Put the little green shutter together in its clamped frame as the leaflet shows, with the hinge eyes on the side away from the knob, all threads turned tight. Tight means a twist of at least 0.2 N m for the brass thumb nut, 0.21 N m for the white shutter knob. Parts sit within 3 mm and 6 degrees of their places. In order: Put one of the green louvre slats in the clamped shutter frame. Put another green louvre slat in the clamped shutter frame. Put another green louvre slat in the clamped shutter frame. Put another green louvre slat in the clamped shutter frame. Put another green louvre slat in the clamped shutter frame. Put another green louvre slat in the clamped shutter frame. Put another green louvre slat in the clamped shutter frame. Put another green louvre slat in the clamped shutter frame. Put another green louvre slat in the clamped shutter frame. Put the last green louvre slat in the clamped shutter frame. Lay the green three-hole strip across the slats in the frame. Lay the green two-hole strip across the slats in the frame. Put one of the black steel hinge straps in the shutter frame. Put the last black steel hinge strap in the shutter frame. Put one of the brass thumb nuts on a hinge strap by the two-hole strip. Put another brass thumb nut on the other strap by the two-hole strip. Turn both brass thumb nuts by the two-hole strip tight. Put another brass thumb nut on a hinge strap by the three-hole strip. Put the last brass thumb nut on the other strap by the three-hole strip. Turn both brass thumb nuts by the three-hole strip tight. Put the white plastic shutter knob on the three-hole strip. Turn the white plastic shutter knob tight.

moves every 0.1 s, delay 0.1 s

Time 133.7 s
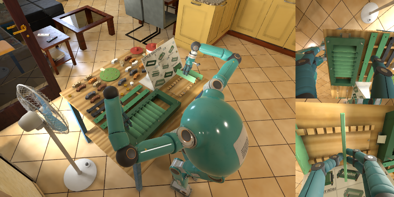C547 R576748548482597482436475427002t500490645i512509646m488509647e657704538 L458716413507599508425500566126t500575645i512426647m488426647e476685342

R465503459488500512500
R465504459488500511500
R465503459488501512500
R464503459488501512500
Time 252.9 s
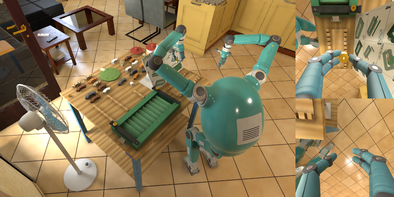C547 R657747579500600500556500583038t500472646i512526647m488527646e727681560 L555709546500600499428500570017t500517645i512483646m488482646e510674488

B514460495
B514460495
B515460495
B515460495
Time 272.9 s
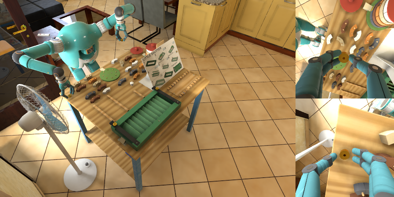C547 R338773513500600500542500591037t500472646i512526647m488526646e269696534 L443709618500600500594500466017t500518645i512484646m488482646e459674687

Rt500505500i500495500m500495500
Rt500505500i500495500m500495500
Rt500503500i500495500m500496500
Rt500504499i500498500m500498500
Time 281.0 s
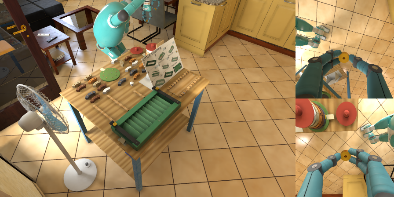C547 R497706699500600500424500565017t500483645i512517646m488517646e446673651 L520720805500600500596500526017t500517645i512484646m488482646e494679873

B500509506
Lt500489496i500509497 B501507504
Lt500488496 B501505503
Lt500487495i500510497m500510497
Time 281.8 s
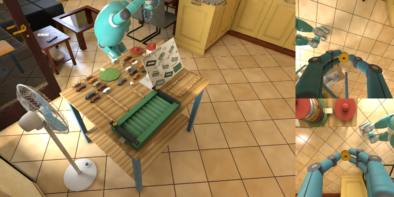C547 R500706706500600500423500563017t500483645i512517646m488517646e450673657 L520720812500600500596500528017t500517645i512484646m488482646e493679880

Li500508497m500508497
Lt500490496
hold
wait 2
B502501499
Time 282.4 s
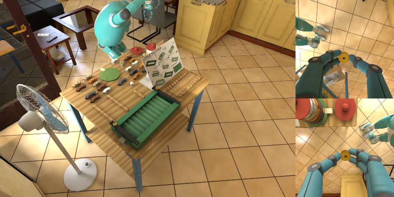C547 R500706706500600500423500563017t500483645i512517646m488517646e450673657 L521720812500600500596500528017t500518645i512484646m488482646e493679880

B506502497
B509504495
B512505493
B515506491
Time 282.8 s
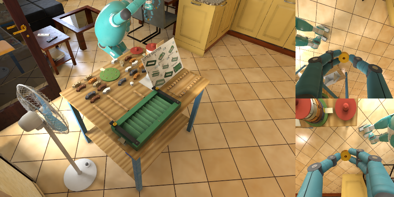C547 R501706706500600500423500564017t500483645i512517646m488517646e451673657 L523720811500600500596500528017t500518645i512484646m488482646e496679879

B519507490
B522509488
B525510486
B527511484
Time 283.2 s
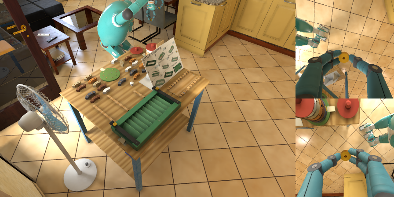C547 R507706704500600500425500566017t500483645i512517646m488517646e456673657 L532720809500600500597500525017t500518645i512484646m488482646e507679878

B530512483
B533513482
B537514480
B540516478
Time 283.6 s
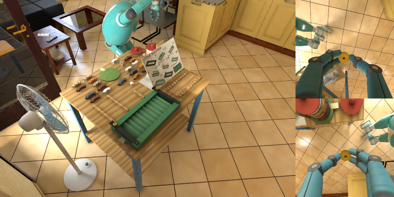C547 R517705702500600500429501570017t500483645i512517646m488517646e463673657 L547720805500600500598500520017t500518645i512484646m488482646e526679875

B542517476
B544517475
B547518474
B549519473
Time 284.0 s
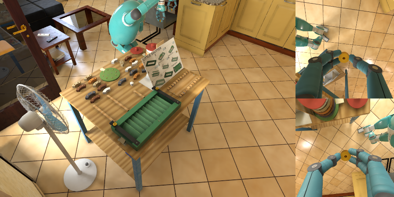C547 R531706697500600500434501575017t500483645i512517646m488517646e474673657 L568720798500600500599500513017t500518645i512484646m488482646e552679869

B552520471
B554521470
B556521469
B558522468
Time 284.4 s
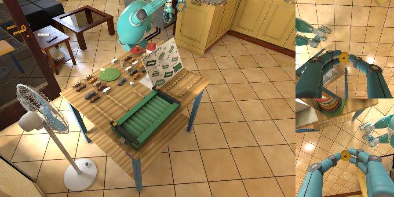C547 R547706690500600500440501580017t500483645i512517646m488517646e487673655 L593720788500600500600500504017t500518645i512484646m488482646e583679860

B560523466
B562523465
B564524465
B565524464
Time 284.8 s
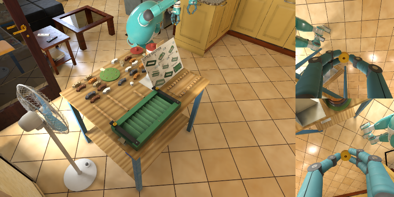C547 R565706680500600500449501586017t500483645i512517646m488517646e501673651 L620720773500600500600500494017t500518645i512484646m488482646e618679846

B566525463
B567525463
B568526462
B569526461
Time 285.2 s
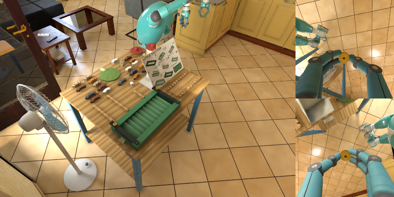C547 R583706668500600500459501591017t500483645i512517646m488517646e517673646 L649720753500600500598500483017t500518645i512484646m488482646e654679826

B570526461
B571526461
B571527461
B571527460
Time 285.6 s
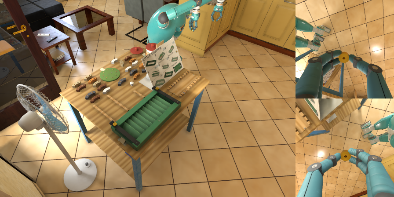C547 R601706652500600500470501595017t500483645i512517646m488517646e532673638 L676720729500600500596500471017t500518645i512484646m488482646e691679800

B572527460
B572526460
Rt500507498m500492497 B572526461
B571527461
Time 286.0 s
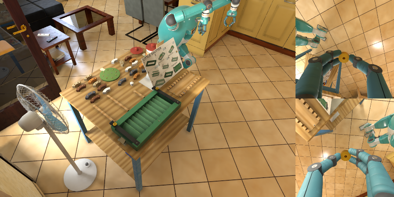C547 R617706634500600499482501598017t500483645i512517646m488517646e548673628 L701720701500600500592500460017t500518645i512484646m488482646e724679770

B570527461
B570526461
B570526461
Ri500496499m500493498 B569525462
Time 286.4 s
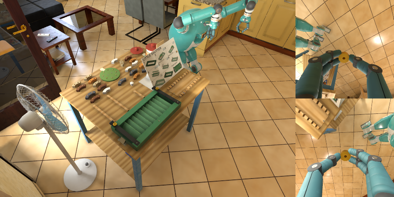C547 R631705614500600499494501600017t500482645i512517646m488516646e561673616 L723720671500600500586500449017t500518645i512484646m488482646e754679737

B567525462
Rt500507498 B566525463
Ri500496499m500494498 B565525464
Rt500506498i500497499 B564524465
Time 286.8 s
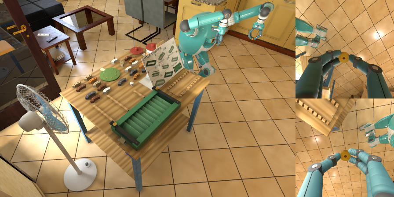C547 R642706593500600500505500600017t500483645i512517646m488516646e573673604 L739720639500600500580500440017t500518645i512484646m488482646e778679701

Rt500505498 B562523466
Rm500495498 B560523466
Ri500498499 B558522467
B556522469
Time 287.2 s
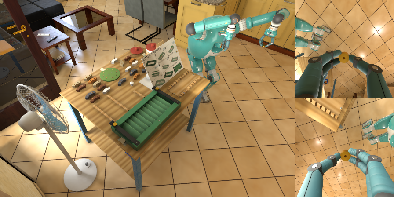C547 R650706573500600500516500599018t500482646i512517646m488516646e582673591 L751720609500600500573500432017t500518645i512484646m488482646e796679667

Rt500506498i500497499m500494498 B554521470
Rt500507498i500496499m500493498 B552520471
Rt500508497i500495498 B550519472
B547518474
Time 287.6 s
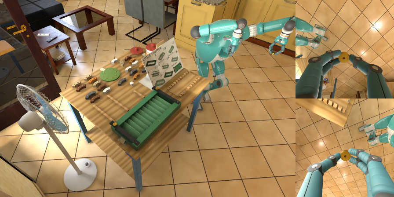C547 R655706555500600500525500597017t500483645i512517646m488517646e589673580 L760720581500600500566500425017t500518645i512484646m488482646e809679635

B545517475
B542516476
B539516478
B537515480
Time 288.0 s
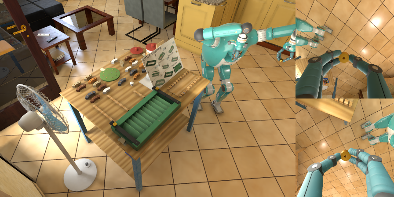C547 R658706540500600500532500595017t500483645i512517646m488517646e594673569 L764720558500600500560500420017t500518645i512484646m488482646e818679607

Lt500489496 B534513481
B531512483
B528511484
B525510486
